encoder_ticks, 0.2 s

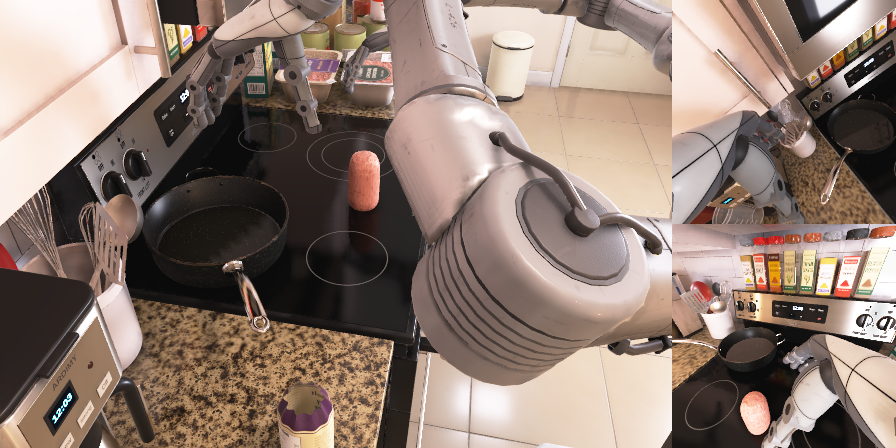R joints 26 83 -19 107 101 -51 31, 618 -414 237, -5 56 -83, 100 6 -2, 104, tips 9 -10 133, 25 112 135, 6 113 135, -11 113 131. L joints 94 55 -59 107 73 -94 71, 676 124 447, 0 0 -100, -100 0 0, 104, tips 9 10 133, 25 -112 135, 7 -113 135, -11 -113 131. Torso joints 832. Camera 468 680 756, 17 -76 -62, -98 -21 0
2346,2997,1830,3260,3200,1473,2396,104,9,-10,133,25,112,135,6,113,135,-11,113,131,3120,2670,1380,3267,2884,984,2853,104,9,10,133,25,-112,135,7,-113,135,-11,-113,131,832

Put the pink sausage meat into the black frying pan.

2308,2910,1865,3148,3311,1465,2258,104,9,-10,133,25,112,135,7,113,135,-11,113,131,3120,2670,1380,3267,2884,984,2853,104,9,10,133,25,-112,135,7,-113,135,-11,-113,131,832
